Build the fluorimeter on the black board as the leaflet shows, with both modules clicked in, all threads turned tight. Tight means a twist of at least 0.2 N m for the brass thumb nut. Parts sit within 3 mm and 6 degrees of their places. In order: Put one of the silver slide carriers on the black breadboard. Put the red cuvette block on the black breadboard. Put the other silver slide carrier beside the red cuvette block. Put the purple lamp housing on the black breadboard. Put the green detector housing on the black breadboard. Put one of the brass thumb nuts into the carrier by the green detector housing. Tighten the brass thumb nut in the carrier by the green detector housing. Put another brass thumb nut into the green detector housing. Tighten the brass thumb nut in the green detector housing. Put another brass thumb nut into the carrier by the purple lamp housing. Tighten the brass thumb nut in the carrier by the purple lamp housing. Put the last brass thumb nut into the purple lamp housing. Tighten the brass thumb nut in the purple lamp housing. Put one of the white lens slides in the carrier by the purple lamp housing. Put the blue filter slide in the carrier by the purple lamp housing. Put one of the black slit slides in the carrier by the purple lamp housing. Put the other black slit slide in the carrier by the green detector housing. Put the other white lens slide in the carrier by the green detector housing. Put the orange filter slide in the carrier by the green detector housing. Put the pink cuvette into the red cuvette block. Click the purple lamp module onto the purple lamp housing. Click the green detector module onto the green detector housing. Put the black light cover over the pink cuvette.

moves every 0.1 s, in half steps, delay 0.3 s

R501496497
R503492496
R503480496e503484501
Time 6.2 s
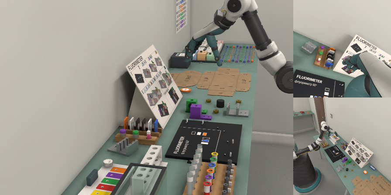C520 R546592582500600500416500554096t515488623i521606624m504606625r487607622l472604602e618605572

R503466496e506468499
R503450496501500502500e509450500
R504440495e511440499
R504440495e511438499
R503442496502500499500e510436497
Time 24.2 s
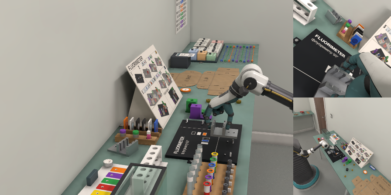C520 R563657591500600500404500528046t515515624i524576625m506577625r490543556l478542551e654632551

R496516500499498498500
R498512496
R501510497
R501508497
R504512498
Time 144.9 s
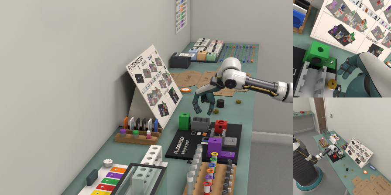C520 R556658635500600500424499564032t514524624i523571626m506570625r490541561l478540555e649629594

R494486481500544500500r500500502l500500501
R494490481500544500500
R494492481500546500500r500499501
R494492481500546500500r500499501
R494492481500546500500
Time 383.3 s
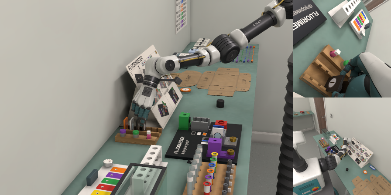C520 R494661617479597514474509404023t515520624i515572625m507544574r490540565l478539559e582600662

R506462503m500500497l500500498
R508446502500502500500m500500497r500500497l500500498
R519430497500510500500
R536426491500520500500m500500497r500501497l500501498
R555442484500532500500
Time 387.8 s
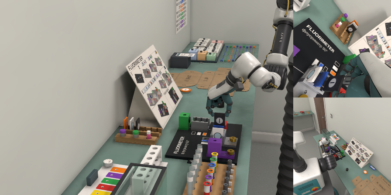C520 R564647596514597520405508530022t515521624i515571625m507545562r490542556l478541551e627626638

R504520503
R504522503
R503526501
R503524501
R503522501
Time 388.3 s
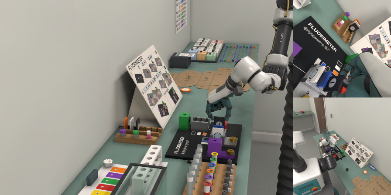C520 R564651596514597520405508530022t515521624i515571625m507545562r490542556l478541551e627627640

R503512501
hold
R503498501
hold
hold
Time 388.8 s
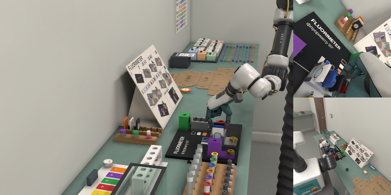C520 R564657596514597520405508530022t515521624i515571625m507545562r490542556l478541551e628628641

R503494501t501505499i501495499
Rt500501500i500499500
R503492501t500498500i500502500
R503488501t500496500i500504500
R503474501t500494500i500506500m500499503r500499502l500500502
R499458503498502501500m500499506r501497503l500499504
R480452509495508503500m500500507r500498506l500499503
R460458518492516507500m500500506r500499504l501498504
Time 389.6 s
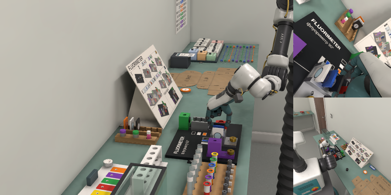C520 R565657596514597520405508530026t515519624i515574625m507545562r490542556l478541551e628628641

R437474526490524510500i500501500m500500505l501499504
R426488532489530513500m499499504r500500502l501499503
R420498533488532516500r500500502
R422500532488532516500r500500502l500500502
R433500528490528515500m500500501r500500502
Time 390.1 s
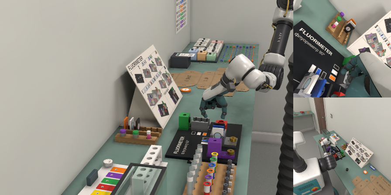C520 R558649598512598515408506538032t515514624i515579625m507544571r490540562l478539557e622626641

R446500523492522511500r500500502
R471498514497512506500
Rl501500500
hold
hold
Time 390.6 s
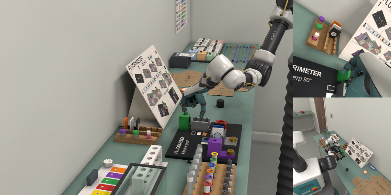C520 R540650604504600505419501558032t515514624i515579625m506543574r490540565l478539560e611622645

hold
B502501498
B506504494
B511507490
B515510487
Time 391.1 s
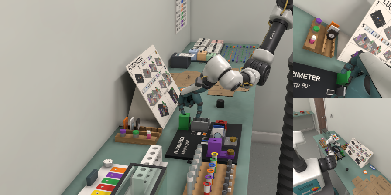C520 R539649605503600504420500560033t515514624i515579625m506543574r490540566l479539560e610622645

B520512483
R501498497 B524514479
B527516475
B531519473
B535521469
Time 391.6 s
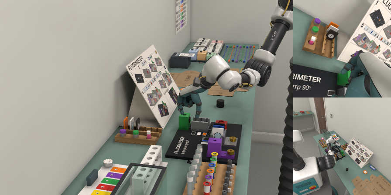C520 R537649604503600504422500563033t515514624i515579625m506543574r490540566l479539560e611622641

B538523466
B541524463
B544526461
B547527458
B549528456
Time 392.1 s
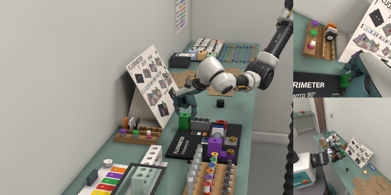C520 R533649601503600504429500570033t515514624i515579625m506543574r490540566l479539560e610622631

B552530454
B553530454
B554531453
B554531452
B555532451
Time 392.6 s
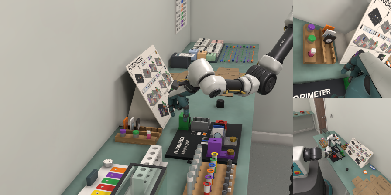C520 R526649598504600503440500580033t515514624i515579625m506543574r490540566l479539560e607622616

B556532451
B556532451
B555531451
B553530453
B552530454
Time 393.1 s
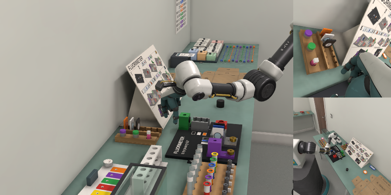C520 R518650595504600502455500589033t515514624i515579625m506543574r490540566l479539560e600622599

B551530455
B549528457
B546526459
B543525461
B540524463
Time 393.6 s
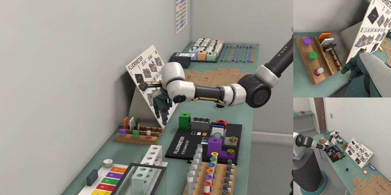C520 R510650594505600502470500595033t515514624i515579625m506543574r490540566l479539560e592622585

B537522467
R504496498501500502500 B534520470
B531519473
B526516476
B522513480
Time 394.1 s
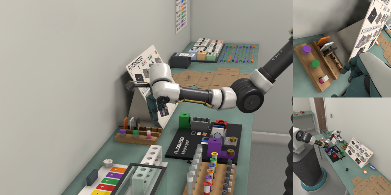C520 R503650594505600501483500599033t515514624i515579625m506543574r490540566l479539560e583622574

B518511484
B514509488
B509506492
B505503495
hold
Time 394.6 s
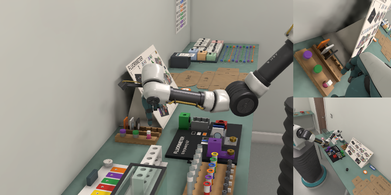C520 R499650595505600501492499600033t515514624i515579625m506543574r490540566l479539560e577622568

hold
hold
hold
hold
R494496515502508504500
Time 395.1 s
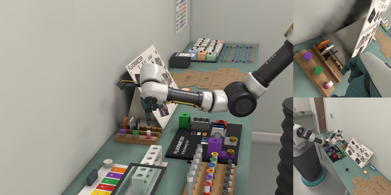C520 R498650595505600501493499600033t515514624i515579625m506543574r490540566l479539560e576622567

R488496536505516509500
R480496559506524515500
R474496569507528517500
R471496575509530516500
R470494574510532515500
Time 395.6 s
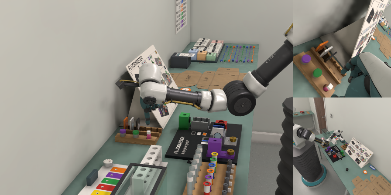C520 R497650598503600502498498600033t515514624i515579625m506543574r490540566l479539560e575621568

R476496564510528515500
R481494552509522513500
R491496530505512509500
R498494513502506504500
hold
